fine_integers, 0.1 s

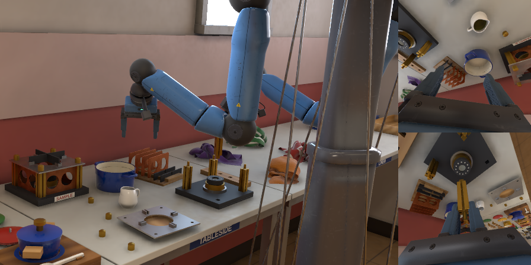R 358 178 222, 0 50 -87, -100 -1 -1, 22. L 321 449 228, 41 -7 -91, 16 99 0, 86. Base. Camera -1261 707 613, 94 -27 -23, -26 -96 7
35803,17842,22160,-19429,19120,5058,2170,32082,44918,22801,2124,27007,-471,8632,0,0,0

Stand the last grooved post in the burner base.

30846,18943,20636,-21501,17228,5757,0,32064,44922,22806,2123,27003,-470,8632,-1,-4,-4
